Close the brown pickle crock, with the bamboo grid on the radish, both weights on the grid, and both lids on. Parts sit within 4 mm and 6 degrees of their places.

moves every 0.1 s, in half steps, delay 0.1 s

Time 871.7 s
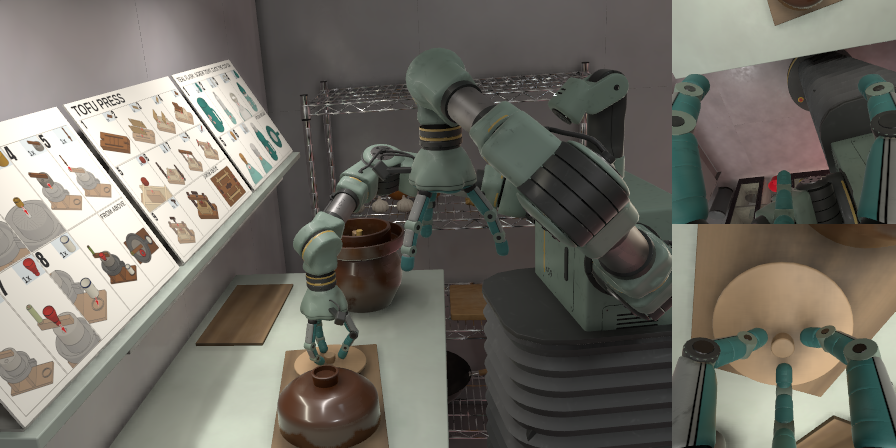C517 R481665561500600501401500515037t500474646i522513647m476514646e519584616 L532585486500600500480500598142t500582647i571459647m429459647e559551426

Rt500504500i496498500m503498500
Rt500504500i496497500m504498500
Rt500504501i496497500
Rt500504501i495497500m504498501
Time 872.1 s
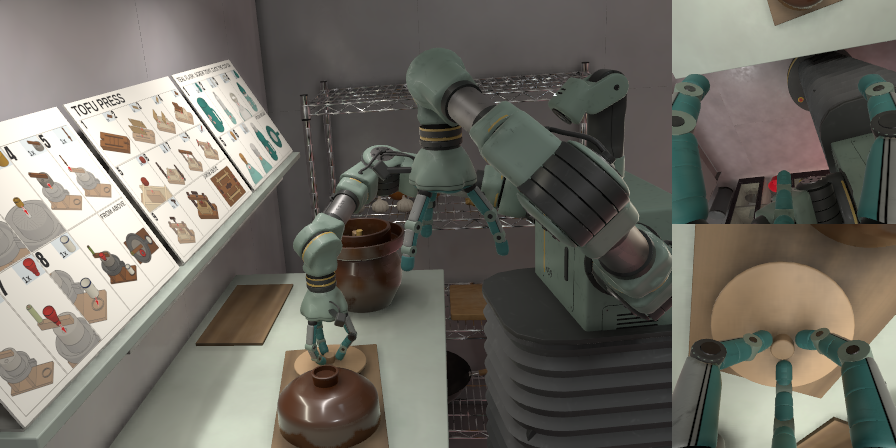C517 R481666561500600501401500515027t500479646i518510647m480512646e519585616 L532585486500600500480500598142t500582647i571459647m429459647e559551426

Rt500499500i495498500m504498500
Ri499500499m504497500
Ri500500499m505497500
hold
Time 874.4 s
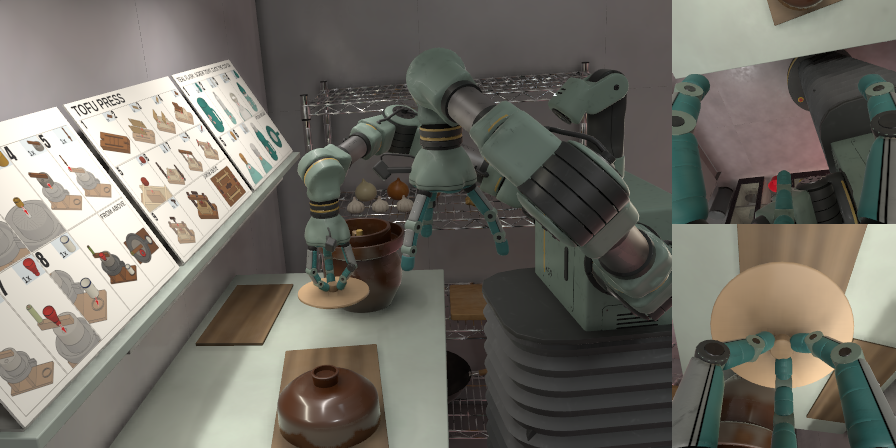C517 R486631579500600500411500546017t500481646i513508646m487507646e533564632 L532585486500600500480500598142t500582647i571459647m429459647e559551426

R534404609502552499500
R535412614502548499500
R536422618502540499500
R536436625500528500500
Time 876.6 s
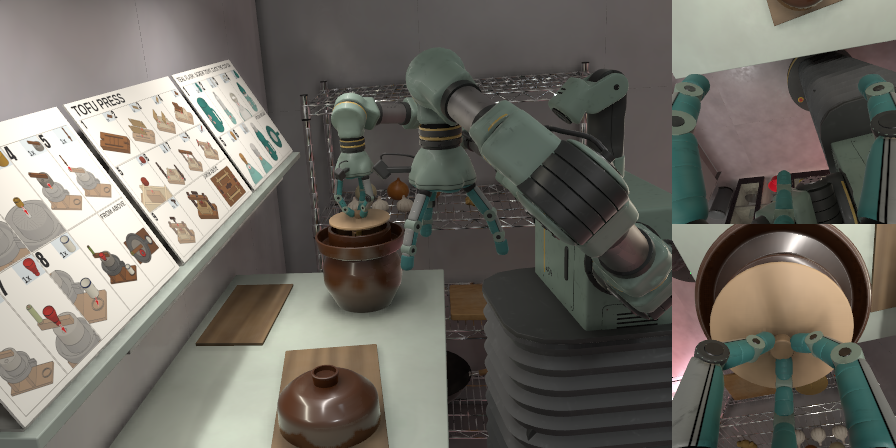C517 R504615644501600501441500581017t500481646i513508646m487508646e569568668 L532585486500600500480500598142t500582647i571459647m429459647e559551426

Rt499515493i480488487m518491490
hold
hold
R499496496498500501500
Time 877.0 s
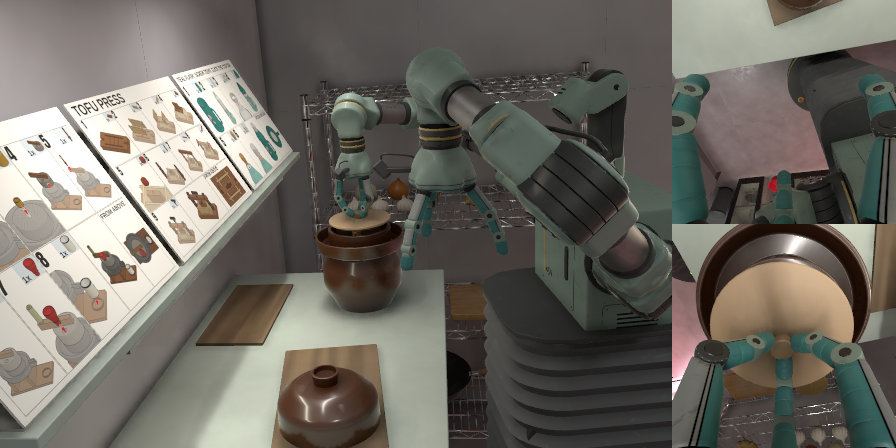C517 R504615644501600501441500581017t500481646i513508646m487508646e569568668 L532585486500600500480500598142t500582647i571459647m429459647e559551426

R498498494498500504500
R498502494
R502506496
R503510498
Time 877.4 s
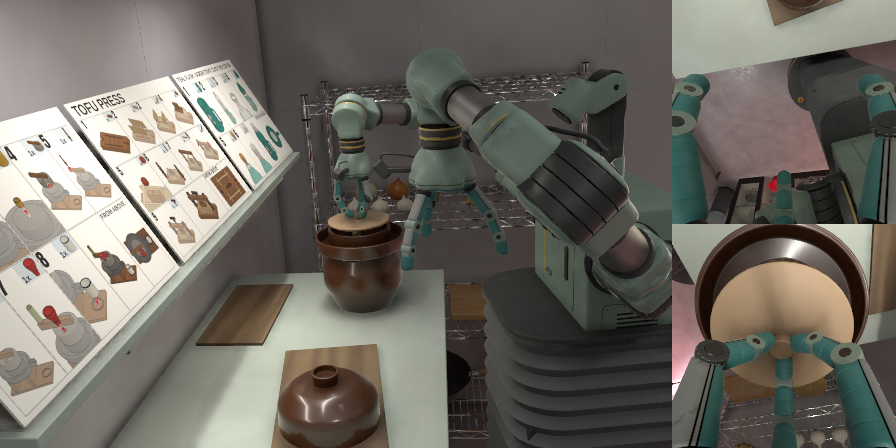C517 R503616643499600500441500581017t500481646i513508646m487508646e569569668 L532585486500600500480500598142t500582647i571459647m429459647e559551426

R503512498
R502512499
R502508499
hold
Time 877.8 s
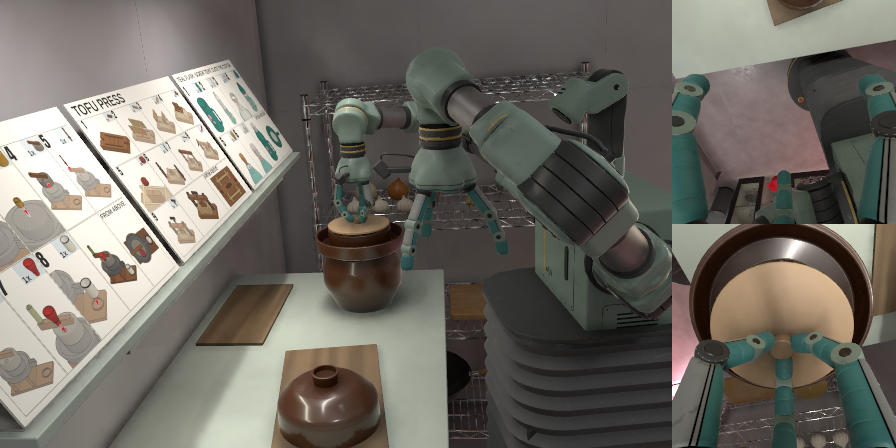C517 R503619643499600500441500581017t500481646i513508646m487508646e569571669 L532585486500600500480500598142t500582647i571459647m429459647e559551426

R503498498
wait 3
R503498498t499511495i485490490m513493493
Rt500504498i494496497m505498498
Rt500499500i501500500m499500500
Rt500498500i502501500m498501500
Rt500497500i502501500m497501500
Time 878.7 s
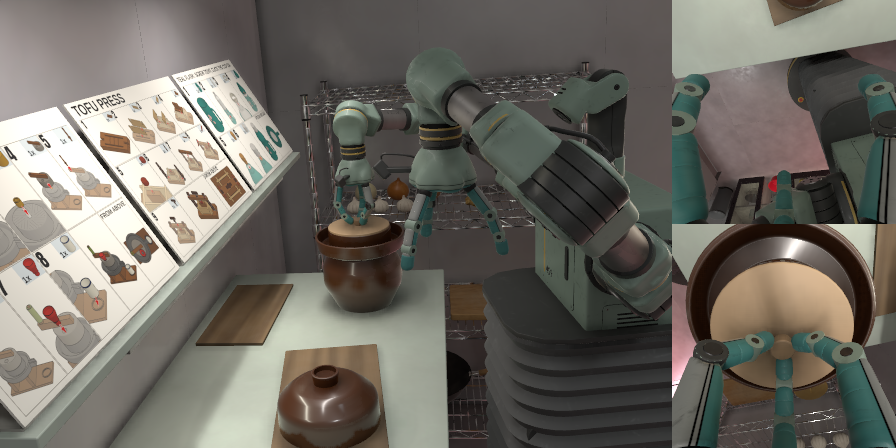C517 R503620643499600500441500581021t500479646i515510647m485509646e569571669 L532585486500600500480500598142t500582647i571459647m429459647e559551426

Rt500496500i503502500m497502500
Rt500488500i513507500m488507500
Rt500481501i519510500m482510500
Rt500475500i523513500m477513500
Rt500482500i518510500m482510500
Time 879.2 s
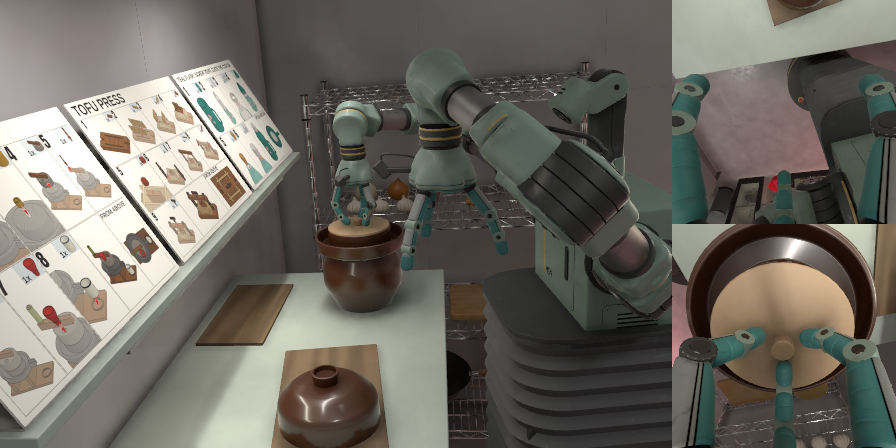C517 R503620643499600500441500581045t500468646i525515647m475515647e569571669 L532585486500600500480500598142t500582647i571459647m429459647e559551426

Rt500491500
hold
hold
hold
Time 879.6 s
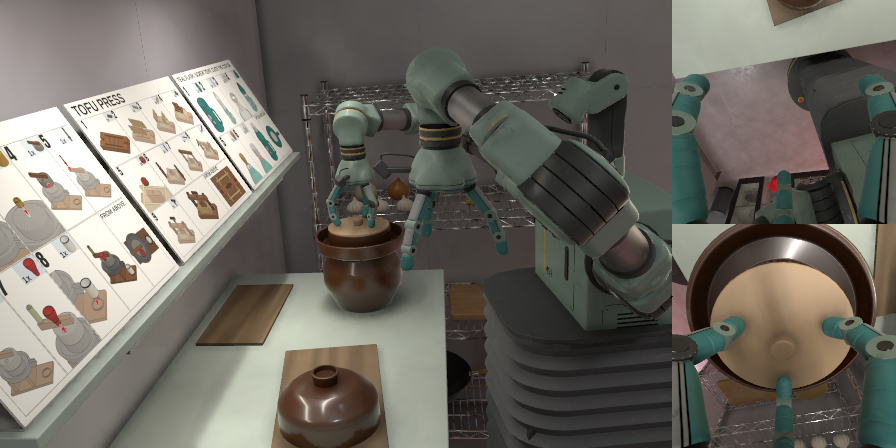C517 R503620643499600500441500581083t500450647i543525647m457524647e569571669 L532585486500600500480500598142t500582647i571459647m429459647e559551426

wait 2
R502494499
R502478499
R502460496
R502444489
R499438476
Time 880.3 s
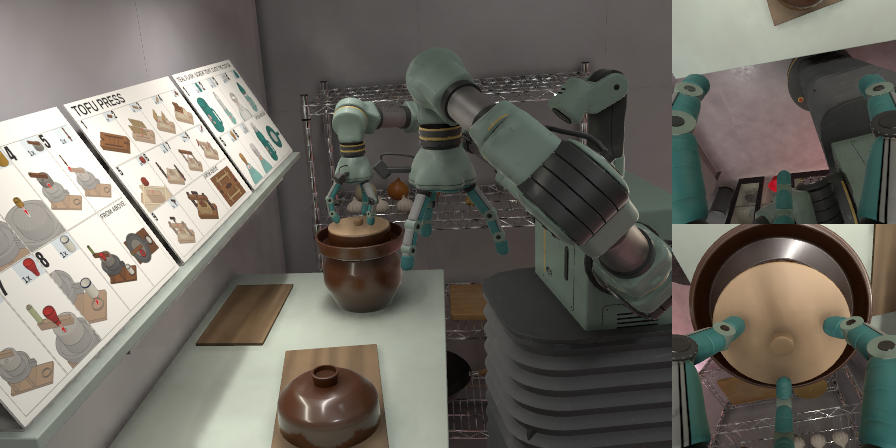C517 R503617643499600500441500581083t500450647i543525647m457525647e569569669 L532585486500600500480500598142t500582647i571459647m429459647e559551426

R492426453500496500500
R486420425500494500500
R480422397500488500500
R476436378502484499500
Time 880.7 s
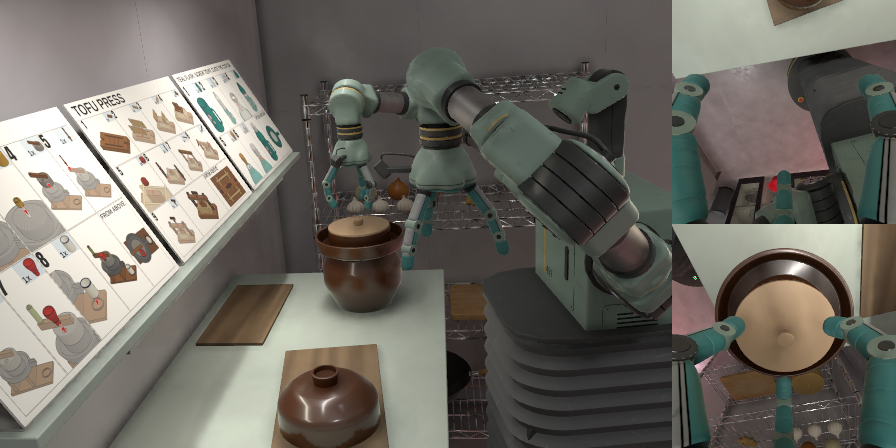C517 R502605636499600499439500580083t500450647i543525647m457525647e566562663 L532585486500600500480500598142t500582647i571459647m429459647e559551426

R474460365500478500500
R473482358500474500500
R473504358500472500500
R474518359500470500500
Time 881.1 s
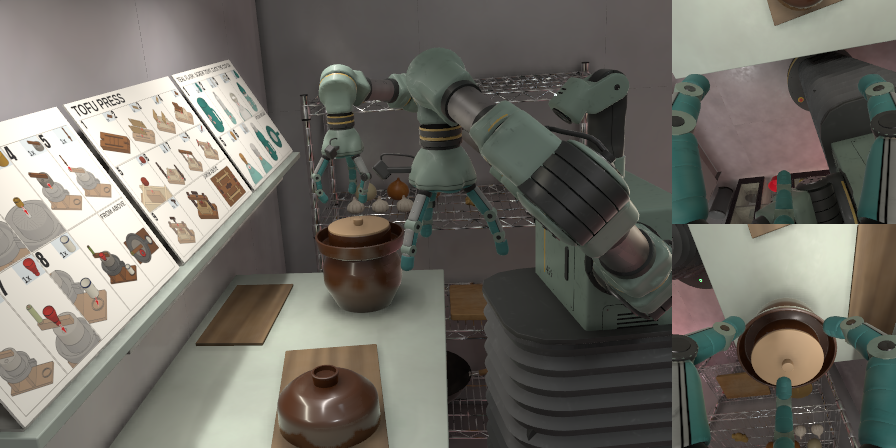C517 R496597610499600500429499570083t500450647i543525647m457525647e552553647 L532585486500600500480500598142t500582647i571459647m429459647e559551426

R477530362498470501500
R478538364498470501500
R479546366498468501500
R479550366499468498500
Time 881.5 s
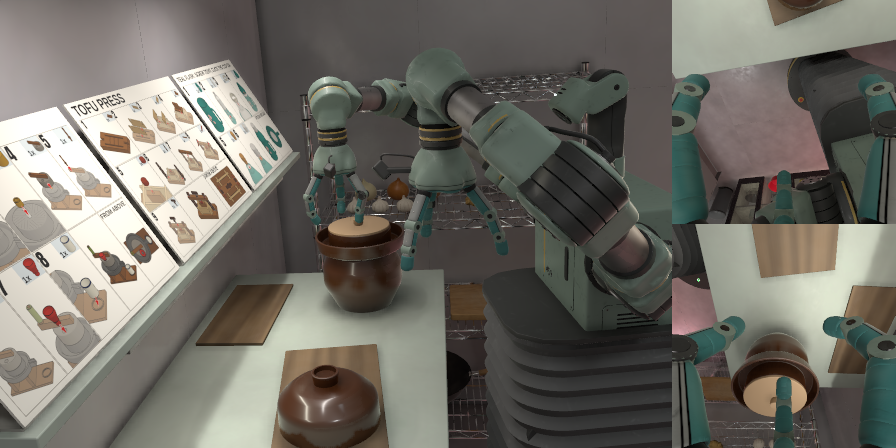C517 R492601589499600500418499557083t500450647i543525647m457525647e543553636 L532585486500600500480500598142t500582647i571459647m429459647e559551426

R482554366499468498500
R483556368498468501500
R483560370498470501500
R485562374498472501500
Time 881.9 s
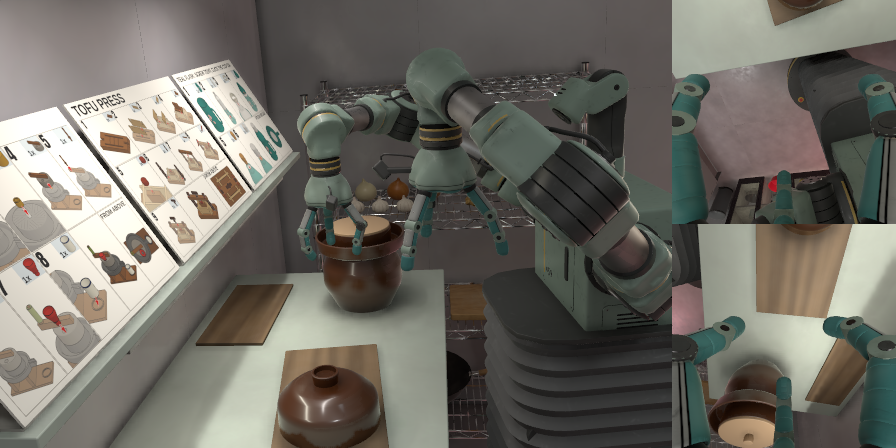C517 R488611564500600500408500540083t500450647i543525647m457525647e531557620 L532585486500600500480500598142t500582647i571459647m429459647e559551426

R484564375498474501500
R484566375498474501500
R485568376498478501500
R486570378498480501500
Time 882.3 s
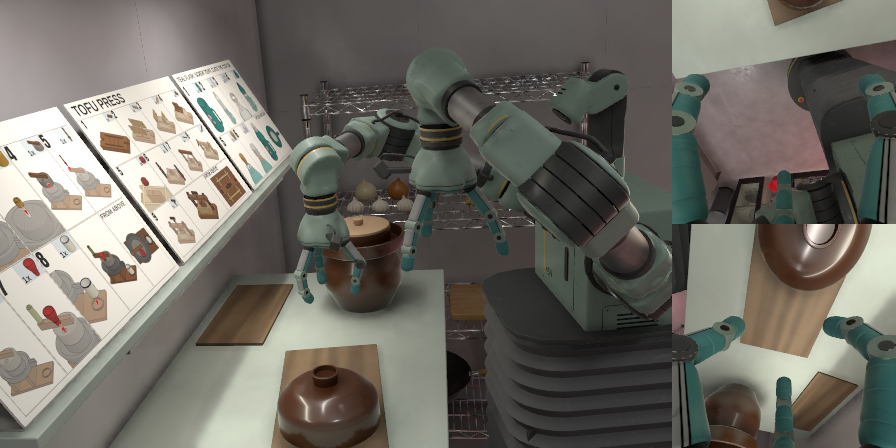C517 R485623541500600500403500524083t500450647i543525647m457525647e523564600 L532585486500600500480500598142t500582647i571459647m429459647e559551426

R488570387
R488566401
R492556426
R496544451
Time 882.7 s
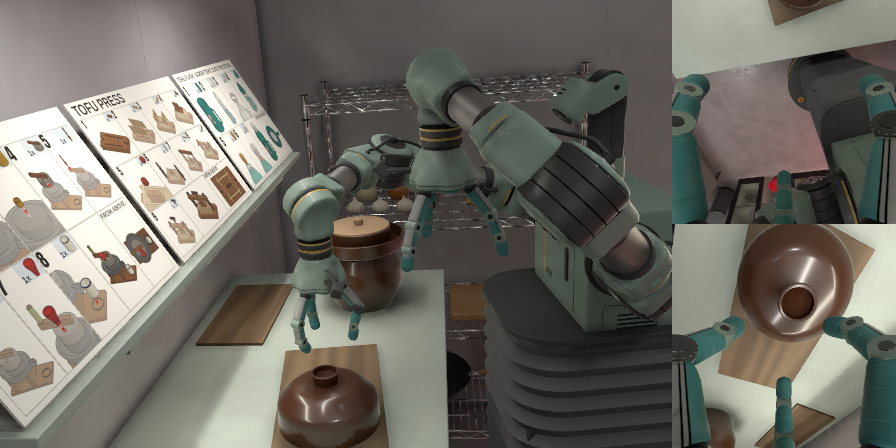C517 R482636520500600500401500515083t500450647i543525647m457525647e519574580 L532585486500600500480500598142t500582647i571459647m429459647e559551426

R499526476
hold
hold
hold
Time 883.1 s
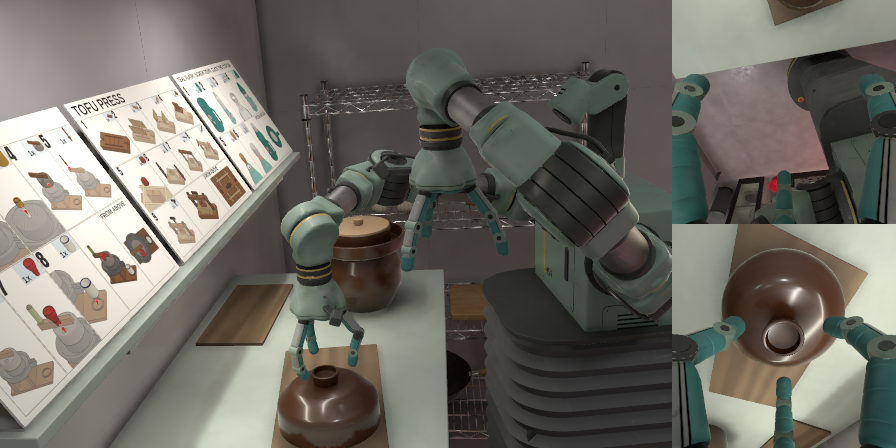C517 R481642513500600500401500516083t500450647i543525647m457525647e519578573 L532585486500600500480500598142t500582647i571459647m429459647e559551426

hold
hold
hold
R504498505
R503498508
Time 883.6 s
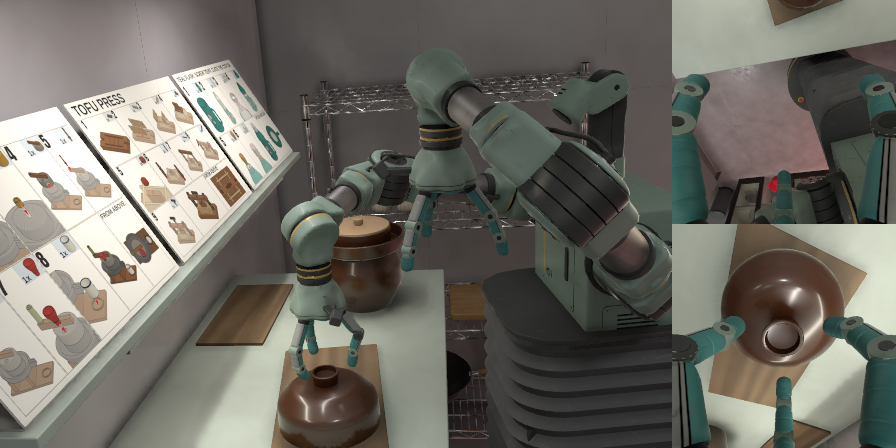C517 R481642513500600500401500515083t500450647i543525647m457525647e519578573 L532585486500600500480500598142t500582647i571459647m429459647e559551426

hold
hold
hold
R504508502502498499500t500502500i499499500m502499500
R504520502t500505500i496497500m504498500
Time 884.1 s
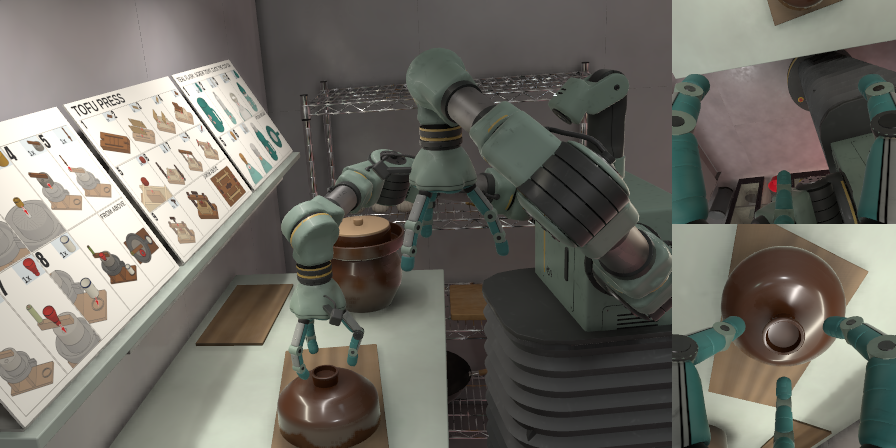C517 R481642514500600499401500516083t500450647i543525647m457525647e519578574 L532585486500600500480500598142t500582647i571459647m429459647e559551426

R504528502
R502528503t500505500i496498500m504498500
R502522503t500505500i496498500m504498500
R502516503t500505500i496498500m504497500
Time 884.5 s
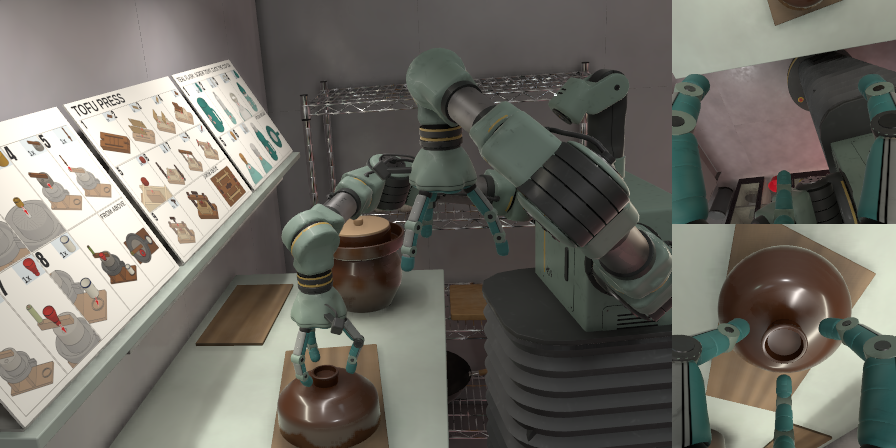C517 R481647514501600500401501515074t500455647i539523647m461523647e518581573 L532585486500600500480500598142t500582647i571459647m429459647e559551426

Rt500505500i496497500m504497500
Rt500505500i496497500m504497500
Rt500506500i495497500m505498500
Rt500506500i495498500m505498500
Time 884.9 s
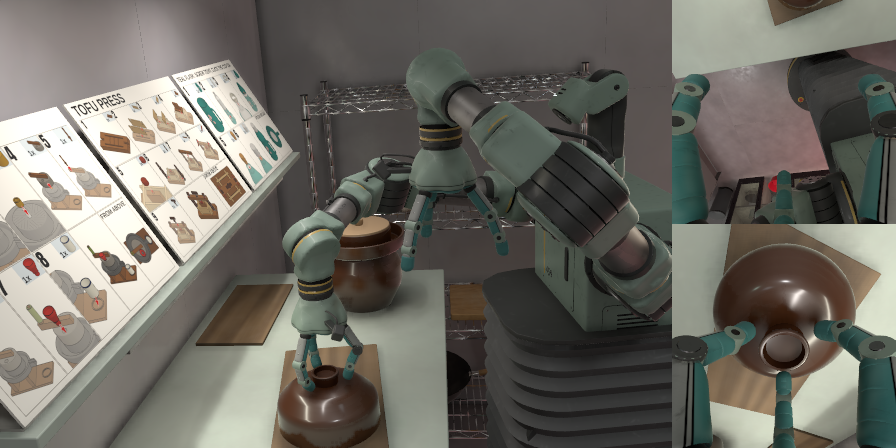C517 R481649514500600500401500515063t500462647i535520647m465520647e518582574 L532585486500600500480500598142t500582647i571459647m429459647e559551426

Rt500506500i495498500m505498500
Rt500506500i495497500m504497500
Rt500506500i495497500m504497500
Rt500501500i495497500m504497500
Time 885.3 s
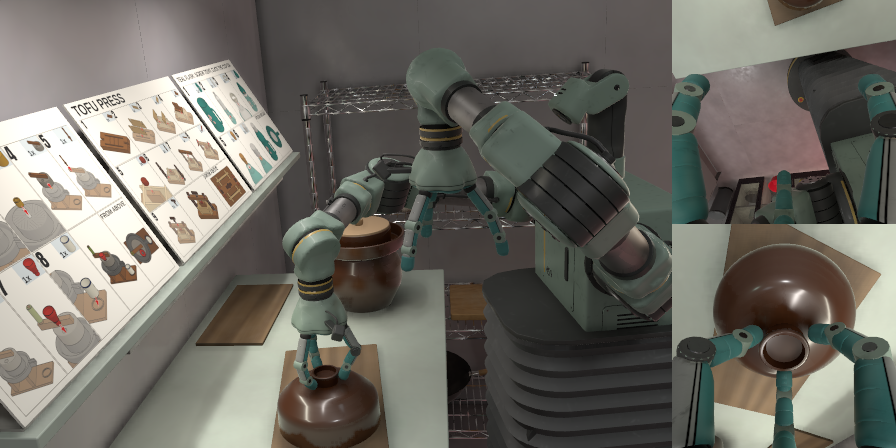C517 R481649514501600500401500515050t500469647i529517647m471517647e518582574 L532585486500600500480500598142t500582647i571459647m429459647e559551426

Ri495497500m505498500
Rt500502499i499499499m501500499
Rt500514496i487492495m513493495
R502496503t500524490i474485486m525486487
R502482503t500530485i466480478m533481479
R501460504m532481480
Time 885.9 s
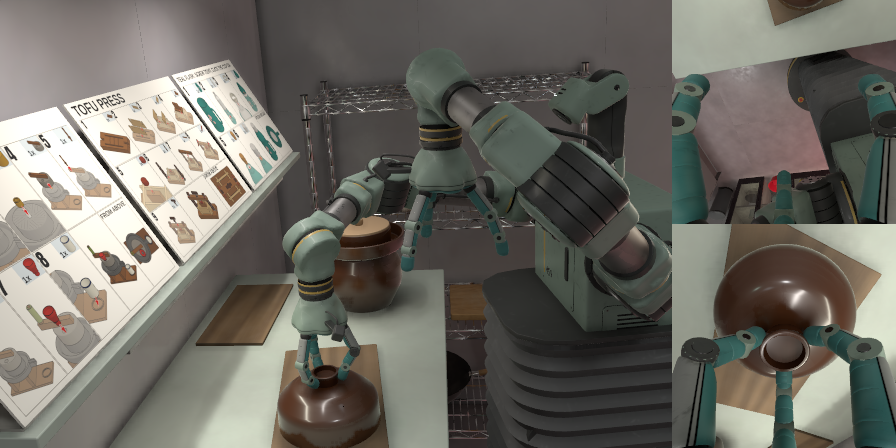C517 R481649514501600500401501515042t500472647i526515647m475515646e518582574 L532585486500600500480500598142t500582647i571459647m429459647e559551426

R504428512501502502500i467480479m532480480
R507400522501506502500t500528486
R514380545500512500500
R519374568500518500500
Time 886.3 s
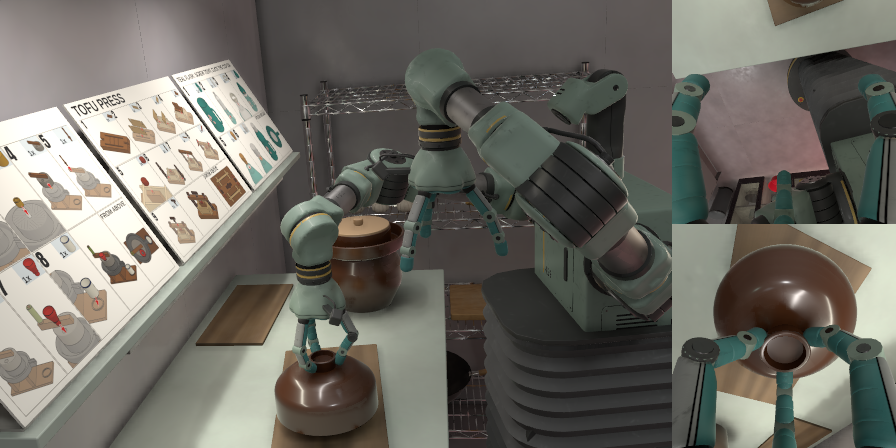C517 R481640515500600501401500516041t500473646i525515646m476515646e519576575 L531585486500600500480500598142t500582647i571459647m429459647e559551426

R522380593500526500500
R526388605500528500500
R528394611500532500500
R527394610500534500500
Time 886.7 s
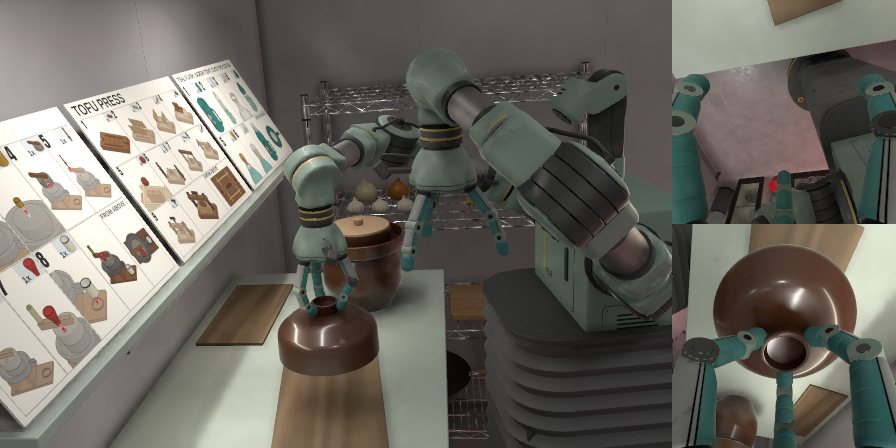C517 R484619529500600501404500529041t500473646i525515646m476515646e523562588 L532585486500600500480500598142t500582647i571459647m429459647e559551426

R528392607500536500500
R528392607500536500500
R528402614500538500500
R528418624500540500500
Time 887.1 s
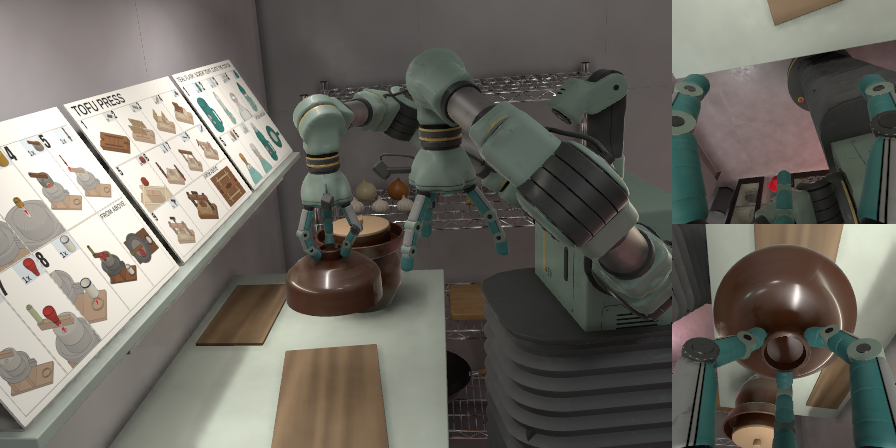C517 R489601549500600500413500549041t500473646i525515646m476515646e531551604 L532585486500600500480500598142t500582647i571459647m429459647e559551426

R526438635500540497500
R527456642502538499500
R526470648502538499500
R526480648500538500500
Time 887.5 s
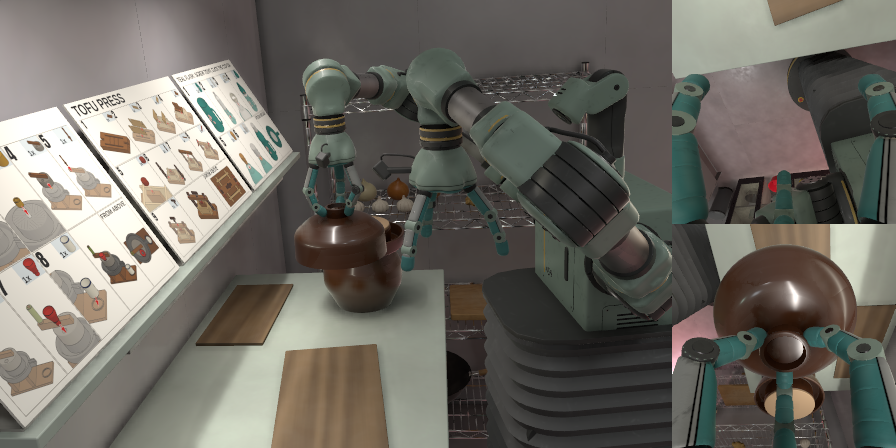C517 R493590572500600500427500568041t500473646i525515646m476515646e541545621 L532585486500600500480500598142t500582647i571459647m429459647e559551426

R526488648500536500500
R526494648500534500500
R525498646502532499500
R525500646502530499500i468479479m531479480
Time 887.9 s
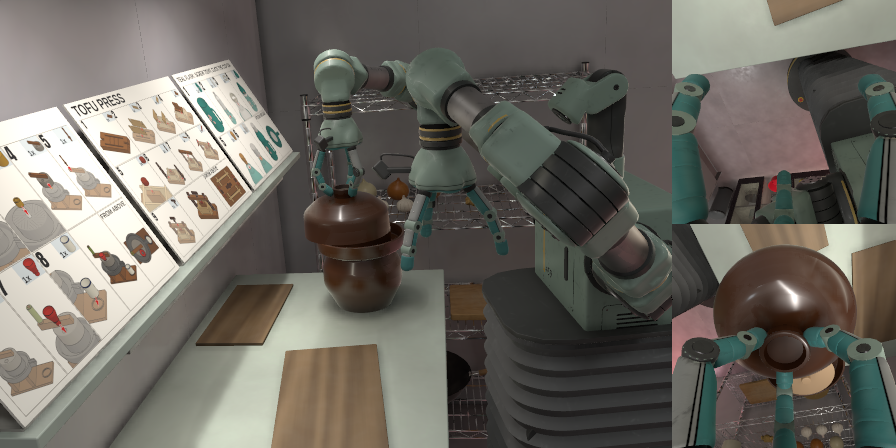C517 R497588598500600499444501583041t500473646i525515646m476515646e552546640 L532585486500600500480500598142t500582647i571459647m429459647e559551426

R524504645503528500500
R525506644503524500500
R524510632502516499500
R522510616502508499500e529534546
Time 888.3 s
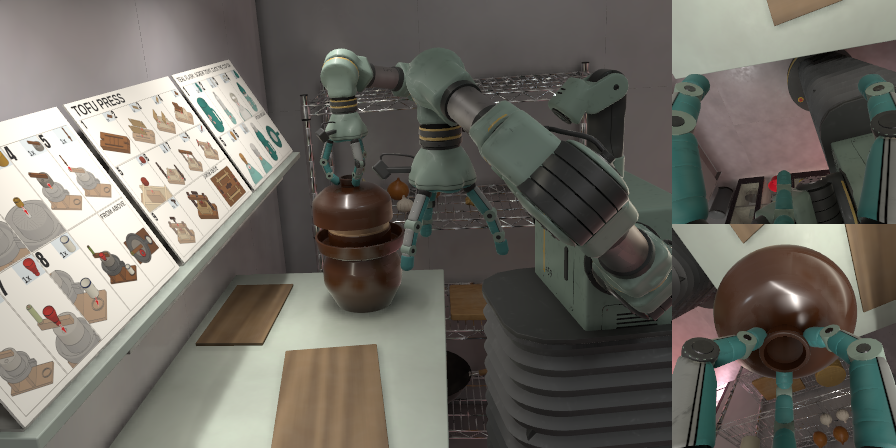C517 R501590625500600500460501592041t500473646i525515646m475515646e563550653 L532585486500600500480500598142t500582647i571459647m429459647e559551426

R515512586e518532534
R509510556
R505506526
hold
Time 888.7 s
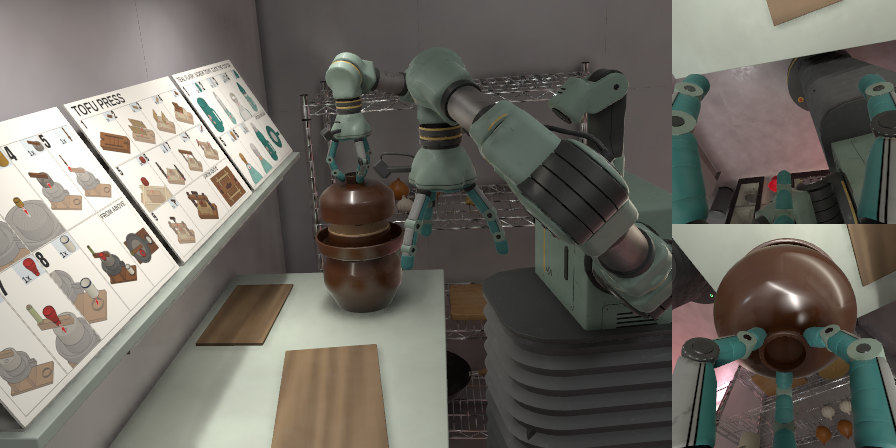C517 R503593643501600499463501593041t500473646i525515646m475515646e568556660 L532585487500600500480500598142t500582647i571459647m429459647e559551426

hold
hold
R503492498
hold
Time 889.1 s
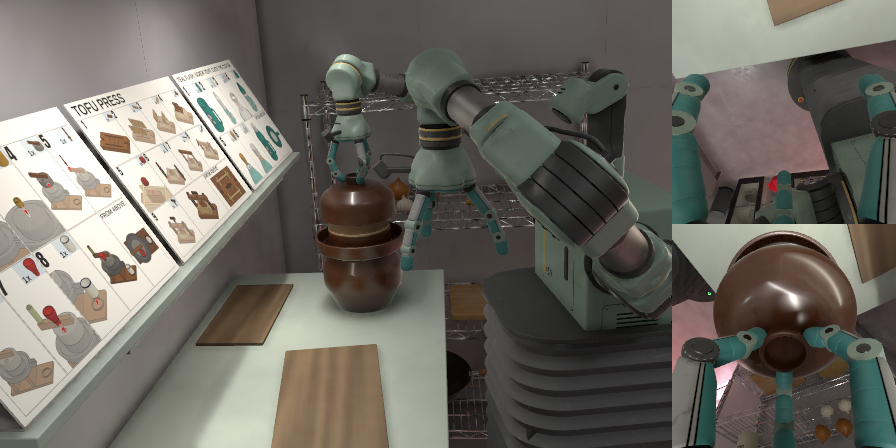C517 R504594644501600500463500593041t500473646i525515646m475515646e568556661 L532585486500600500479500598142t500582647i571459647m429459647e559551426

R502494493
R503498488501502502500
R503502488i468478479
R504508492
